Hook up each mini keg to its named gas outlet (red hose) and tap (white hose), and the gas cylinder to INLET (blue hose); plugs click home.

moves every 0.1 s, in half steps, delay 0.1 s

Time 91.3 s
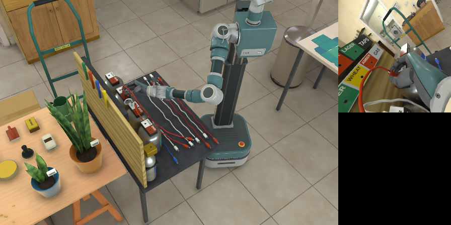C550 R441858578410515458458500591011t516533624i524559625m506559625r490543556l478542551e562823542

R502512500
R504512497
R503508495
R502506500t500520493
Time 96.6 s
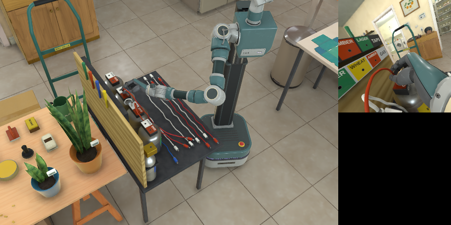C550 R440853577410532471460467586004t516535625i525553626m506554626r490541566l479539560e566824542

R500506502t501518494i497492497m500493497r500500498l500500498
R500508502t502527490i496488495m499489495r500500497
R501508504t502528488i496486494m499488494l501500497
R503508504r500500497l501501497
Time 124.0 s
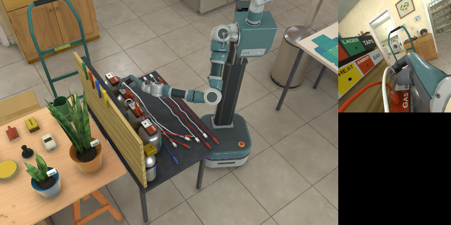C550 R434853587408532477466467588000t515539624i524551625m506551625r490540566l479539560e567844559

R501504504t500505498i499498499m500497498r500500499l500500499
R501502504t501514495i498493498m499493497r500500497l500500498
Rt502522490i497490496m499490494l501500497
Rt502524489i497489495m499490494r500500497
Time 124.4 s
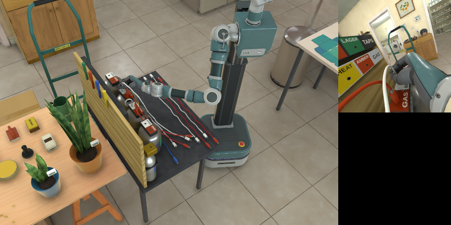C550 R434854587408532477466467588000t516542624i524549625m506548624r490540564l479539558e567845560

Rr500500497l501501497
Rm499491495l500500498
Rt501514493i497495497m499497497r500500499l500500499
Rt500497499i499508501m501511501r500500502l500500502
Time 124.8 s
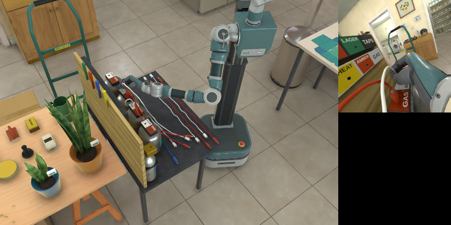C550 R434854587408532477466467588000t516543623i525549624m506548624r491540561l479539555e567845560

Rt499481501i500519501m501518501l500500504
Rt499478502i500518501m501521502
Rt498480501i500516500m499515501r499500502
Rt499492500i499508500l500500501
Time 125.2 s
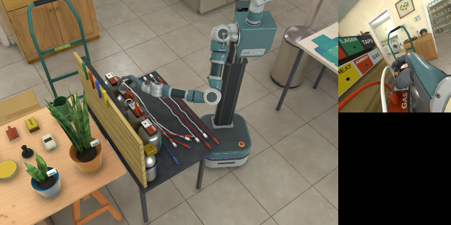C550 R434854588408532477466467588031t515522624i525568625m507570625r490540564l479539559e566845560

Rt500498500r500500502
Rt500501500m500501500r500500502
hold
R502496502
hold
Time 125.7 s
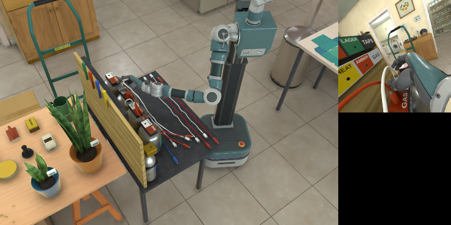C550 R434854587408533477466467588036t515521624i524572625m506572625r490540566l479539559e567844560

R504498501
R505498503
hold
hold
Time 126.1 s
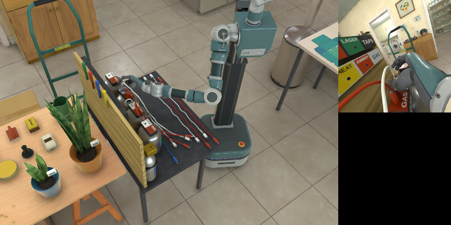C550 R434854587408532477466467588036t515521624i524572625m506572625r490540566l479539559e567844559

hold
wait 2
R522494509
R545492519
R569498526
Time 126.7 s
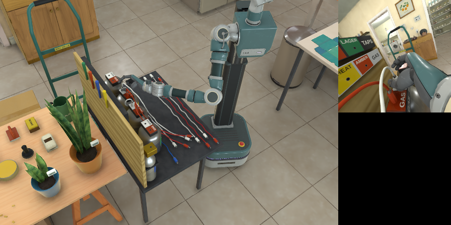C550 R438854589408533477466467588036t515521624i524572625m506572625r490540566l479539559e569841555

R580510532
R573532529
R558552523e588600628
R550574521e580600652
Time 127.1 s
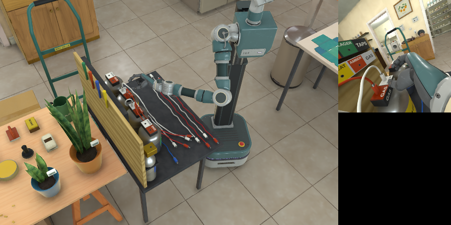C550 R453860594408533477466467588036t515521624i524572625m506572625r490540566l479539559e584848564

R548588521e559568635
R541582516e539538597
R524548509e518516550
hold
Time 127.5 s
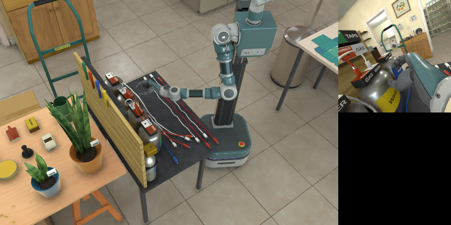C550 R460874597408532477466467588036t515521624i524572625m506572625r490540566l479539559e593857583

hold
hold
hold
hold
hold
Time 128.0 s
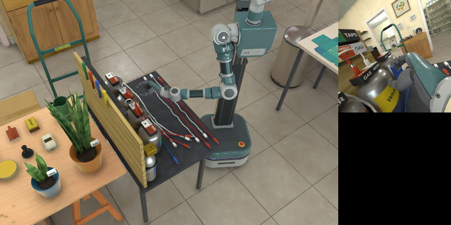C550 R460874597408532477466467588036t515521624i524572625m506572625r490540566l479539559e594858585

R502500500
hold
hold
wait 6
R481462497t500503500i500497500m500496500e475480441
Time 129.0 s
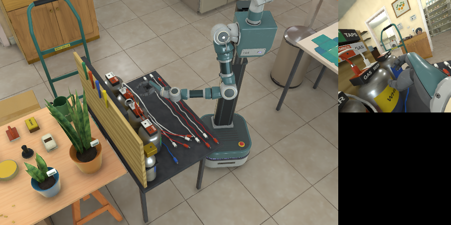C550 R460875597408532477466467588036t515521624i524572625m506572625r490540566l479539559e594858585

R460428490t500504500i500496500m500495500e448456386
R449416484t500504500i500496500m500495500e430438371
R449424484t500503500i500496500m500496500e427438394
R443438484t500503500i500497500e424448427
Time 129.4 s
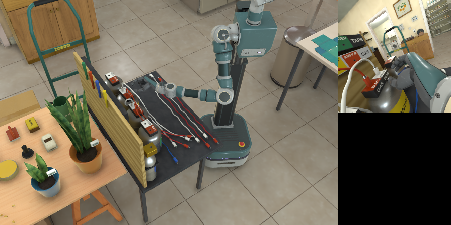C550 R451860594408533477466467588027t515525624i524567625m506567625r490540566l479539559e582847562

R436454481t500503500e424464455
R438474481t500501500m500499500e436480479
R449486482t501508498i499496499m500495498r500500498l500500499e449494496
R461492486t500499500i500499500m500499500r501500500l501500500e462500502
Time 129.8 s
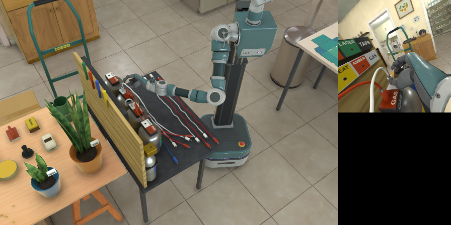C550 R438854589408533477466467588021t516528624i523565625m506564625r490540566l478539559e569841556

R474496490t500506499i500498499m500498499r500500499l501500499e472500504
R486498498t499505499i500498500m500499500r500501498l500500498e484502504
R496498501500500502500t500507498i500497499m500497499r500500497l500500497e493502505
Rt499496501i500502501m500503501r500500502l500500501
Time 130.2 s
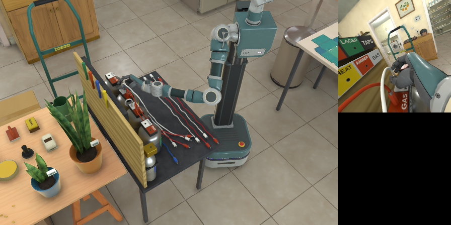C550 R434854588408533477466467588014t516533623i523562625m506562624r490541564l479539558e566841556

Rt499494502r500500502
Rt499493502
Rt500498501r500500501l500500501
hold
hold
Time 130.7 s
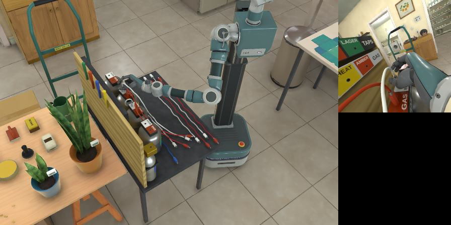C550 R434854588408532477466467588022t515528625i523565625m506565625r490540566l479539559e565841556

R504498497t500507500i500495500m500496500
R505498495
Rt500506500i500495500m500495500
Rt500505500i500495500m500495500
Rt500505500i500495500m500495500
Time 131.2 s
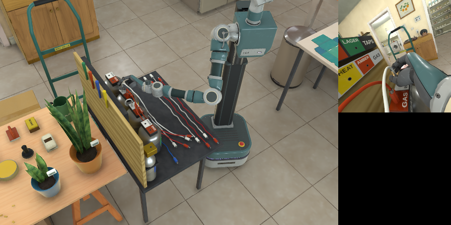C550 R434854587408532477466467588010t515535625i523559626m506560625r490540566l479539559e566841556

Rt500505500i500494500m500495500
R502500502t500506500i500494500m500495500
R502502502t500500499m500495500
R501504504t500503499i500498499m500500499
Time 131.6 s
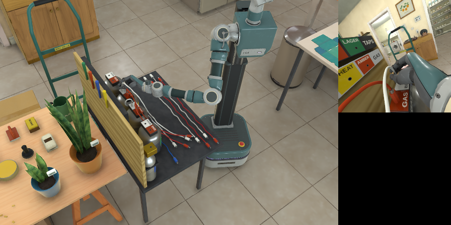C550 R434854587408532477466467588000t515540625i524553626m506554625r490540566l479539559e566841556

R499504504t500510497i499495498m500497498r500500499l500500499
R499504506t501519494i498492497m500494497r500500497l501500497
R501504506t502524490i497489496m499491496
Rt502525489i497488495m499491496r500500497l501501497
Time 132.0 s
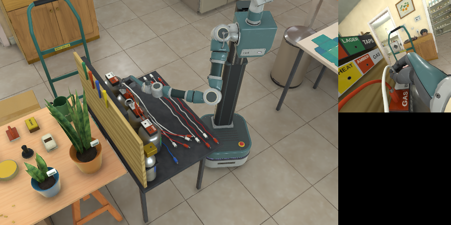C550 R434855587408532476466467588000t516543624i524550625m506551624r490540564l479539558e566842557

Rt502524489m499491495r500500497l501500498
Rl500500498
Rt502523489r500500497l500500498
Rl500500498
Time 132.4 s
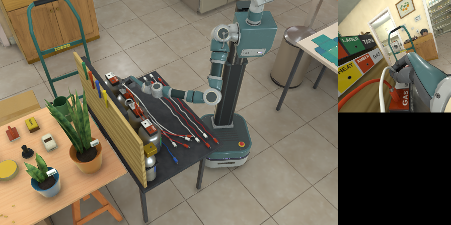C550 R434855586408532476466467588000t516545624i525550625m506550624r491540561l479539555e566842557

Rr499500497l500501498
Rl500501498
Rr500501498
Rl500501499
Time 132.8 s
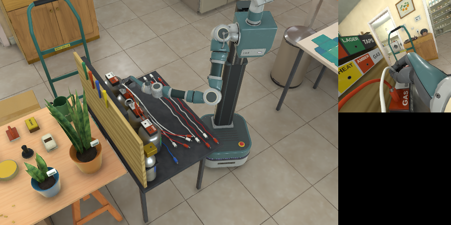C550 R434855586408532476466467588000t517545624i525550625m506550624r490540558l479540552e566842557

Rr500501499
R503500508t501517492i496493497m500496497r500500501
R503500506t499498498i498506500m500508500r500499504l501499504
R503498504t499481501i500518501m500516501r500499507l501497505
Rt499478501i501517500m500520501l500498506
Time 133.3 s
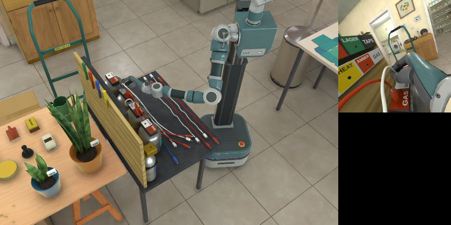C550 R434855586408532477466467588000t516544623i524552626m506552624r490541559l479541552e566842557

R504496501t498476501i500515500m500514501r500500504
R506496499t499488500l500500503
Rt500497500r500500502
hold
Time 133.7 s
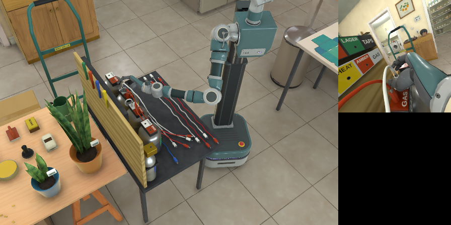C550 R434855587408532477466467588036t515520624i524571626m506572625r490540565l478539559e566842557

Rt500501500
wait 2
R502498502
R520496509
R543492518
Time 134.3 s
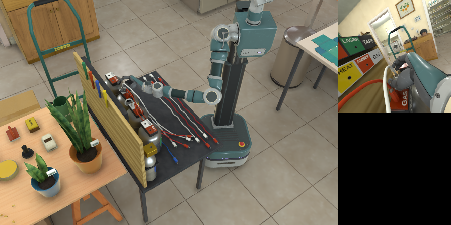C550 R435854587408532477466467588035t515522624i523572626m506572625r490540566l479539560e567842556

R566496524
R579508530
R578536531
R567564528
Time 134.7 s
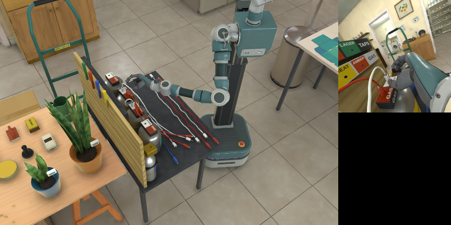C550 R450857592408532477466467588035t515521624i523572626m506572625r490540566l479539560e581844559

R556586524
R550596521e555550593
R537572515e531528560
R517532505498500500500e512510524
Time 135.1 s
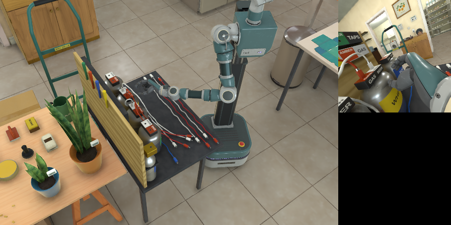C550 R460874597408532477466467588035t515521624i523572626m506572625r490540566l479539560e593854576

Re501502504
hold
hold
hold
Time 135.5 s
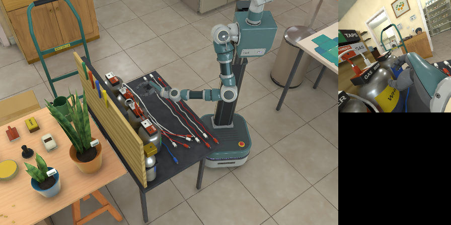C550 R461875596408532477466467588035t515521624i523572626m506572625r490540566l479539560e593854577

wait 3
R498492500i500499500
R483462496t500504500i500494500m500496500
R466432491e456464424
R456418489t500504500i500495500m500496500
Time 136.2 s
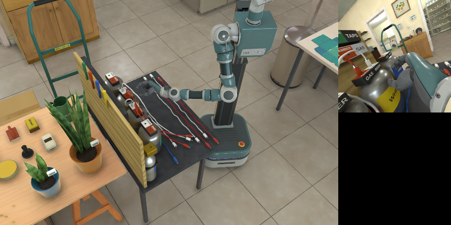C550 R458870596408532477466467588031t515523624i524569626m506570625r490540566l479539560e589851569

R453424487t500504500m500496500
R445436484502500500500t500499500m500501500
R438454481t500506499i500496499m500498499r500500499l500501499
R440474481t500501500i500499500m500499500r499500500l500501500
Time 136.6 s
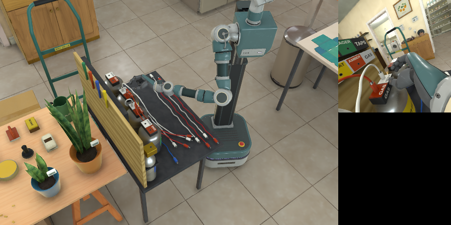C550 R449857592408532477466467588024t515527624i523565626m506566625r490540566l479539560e579844558

R451488481t500503500i500498500
R463494485t501509498i499496499m500496499r500501498l500500498
R474496492t500500501i500502500m500499501r501500500l501500500
R488498498r500500501
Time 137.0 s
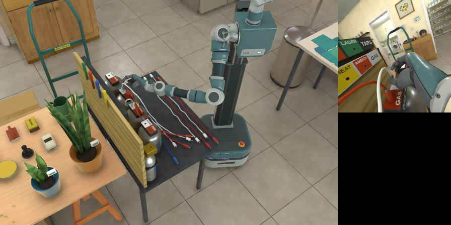C550 R437854588408533477466467588015t516532623i523561625m506564624r490540565l478539558e567840555

Rt499495501l500500501
Rt500498500m500501500
hold
hold
hold
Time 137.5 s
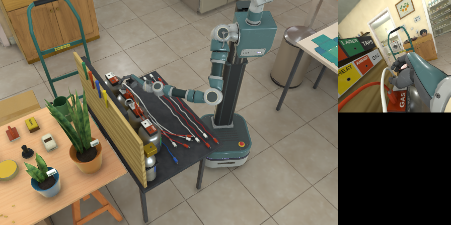C550 R436854588408533477466467588022t515528624i523565625m506565625r490540566l478539559e567840555

R500500502
R502502502
R502500502
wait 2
R506498497t500506500i500495500m500495500
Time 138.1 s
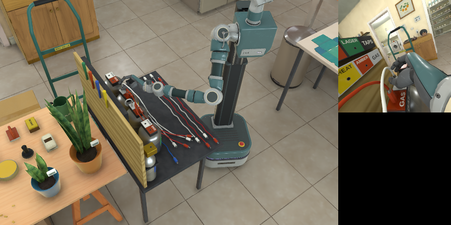C550 R436854588408533477466467588022t515528624i523565625m506565625r490540566l478539559e567840555

R511498492
Ri500495500m500494500
Rt500505500i500495500m500494500
Rt500504500i500495500m500494500
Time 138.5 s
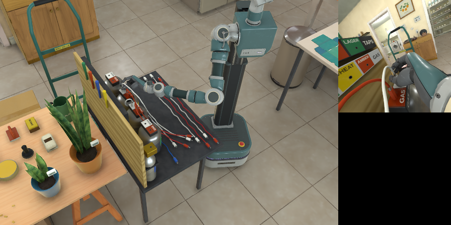C550 R437854586408533477466467588009t515534625i524559626m506558626r490540566l478539559e568840555

R500500502t500505500i500494500m500494500
Rt499505500i500494500m500500499
R500502502t499500500i500494500
R500506502i500492499
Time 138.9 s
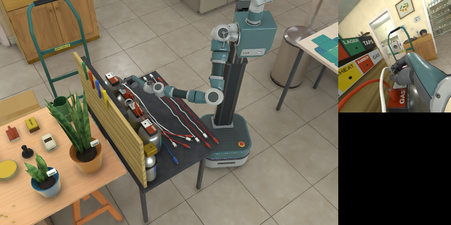C550 R437854586408532477466467588004t516537625i525555627m506557625r490540566l478539559e568840555

R499506504t500508498i499494498m500497499
R498508502t501519494i497491496m500492497r500500498l501500498
R498508502t502527489i495487494m499488495r500500497
Rt502528488i495486494m499488494l501500497
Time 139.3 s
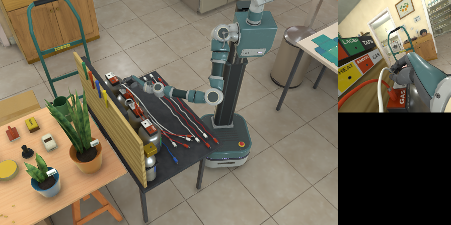C550 R436854587408532477466467588000t517540625i524552626m507556625r490540564l479539558e568841556

Rr500500497
Rr500500497l501500498
Rr500500497l500500498
Ri498487494r500500497l500500498
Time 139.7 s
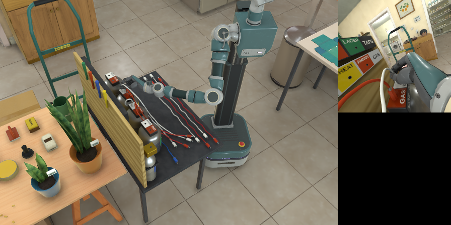C550 R436854586408532477466467588000t517541624i522552626m507555625r490540561l479540555e567841556

Rl500500498
Rr500501497l500501498
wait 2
R500510502r500501499l500501499
R500514502
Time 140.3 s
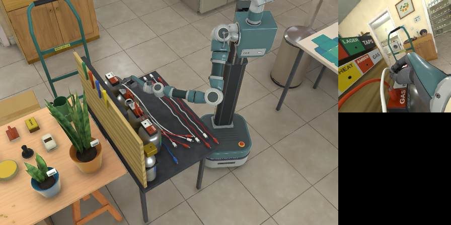C550 R436854587408532477466467588000t517541624i523552625m507555625r490541557l478541552e567841556

R500516500
R500518500r500501499l500501499
R500522498
R500524498
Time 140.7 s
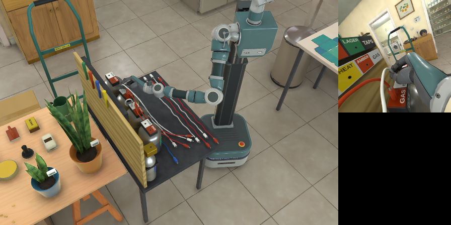C550 R436855586408531477467467588000t518541624i524552625m507556625r490542556l478542551e567842557

R500524500
R498524502
hold
R500524502
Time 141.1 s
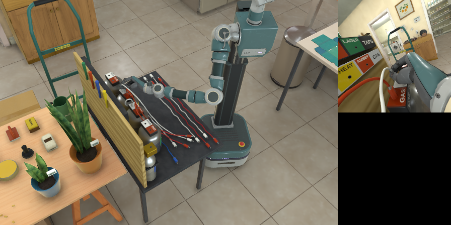C550 R436855586408531477467466588000t518542624i524552625m508557625r490542556l478542551e567842557

R500524500
R498520498
R498508502
R501496506
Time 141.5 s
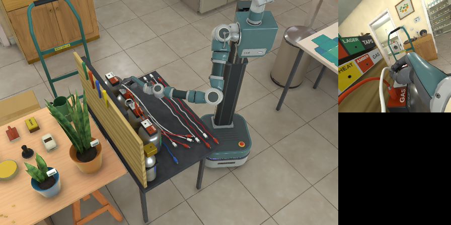C550 R436855586408531477467467588000t519543624i524553625m508557626r490542556l478542551e567842557

R501496506
R501498506r499501499
R503498506
hold
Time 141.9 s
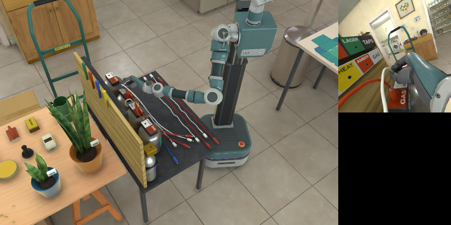C550 R436854587408532477466467588000t518543624i524552625m507555625r489543556l478542551e567841555

Rt500522489i497487495
Rt499513494i499495498m499495497r500499502l501499502
R503500504t497494499i500509500m500507499r500499504
Rt497481501i501518500m499514500r501498508l501497507
Rt497479501i500516500m500515501r500499505l500498504
Rt497480500i500513500m499511501
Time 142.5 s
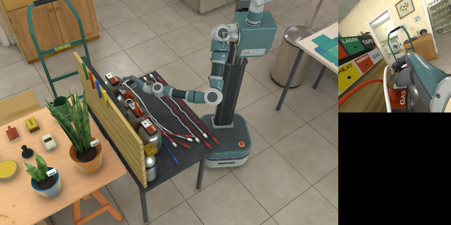C550 R436855587408533477466467588025t516527624i524567625m507568625r490541563l478539556e567841555

Rt499492500i499506500m500505500r500500502l500500502
Rt500499500i500502500
Rr500500502
Rt500501500r500500502l501500501
R502500500l501500501
